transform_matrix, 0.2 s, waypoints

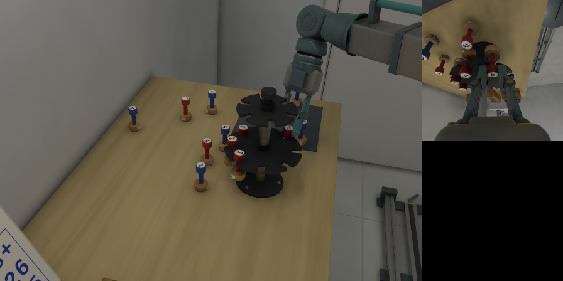R 568 -276 118, 10 41 -91, -97 26 0, 21. Base. Camera 526 562 664, 21 -79 -58, -96 -27 1
matrix: -0.236 -0.966 0.104 0.568 -0.876 0.258 0.409 -0.276 -0.422 0.005 -0.907 0.118; gripper: 0.021
base: 0.000 0.000 0.000

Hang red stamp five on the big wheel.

matrix: -0.239 -0.964 0.116 0.590 -0.873 0.266 0.409 -0.279 -0.425 -0.004 -0.905 0.116; gripper: 0.012
